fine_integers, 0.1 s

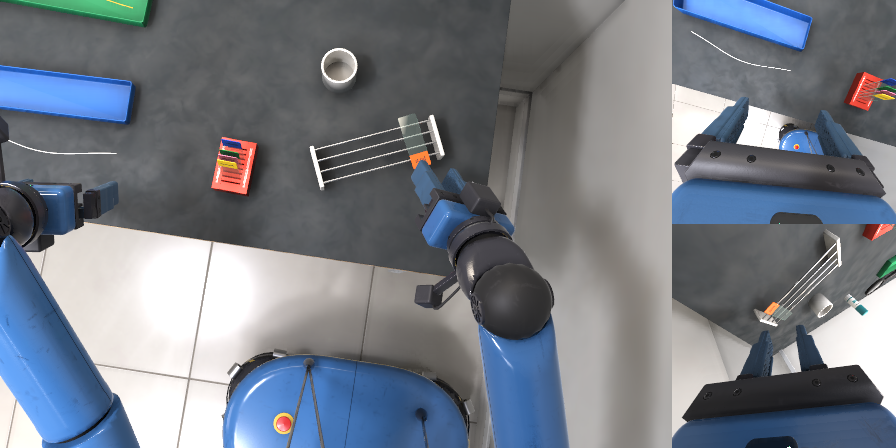R 560 -31 962, 64 31 -71, 2 91 41, 35. L 472 416 981, 30 4 -95, 12 -99 0, 94. Camera 406 75 1749, 10 1 -100, 15 -99 0
56049,-3100,96153,2080,24102,5114,3490,47158,41631,98066,-30805,-1859,-4828,9400

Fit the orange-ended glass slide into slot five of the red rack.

56035,-3102,95412,-1310,24111,3708,3489,47162,41631,98056,-30805,-1858,-4830,9400
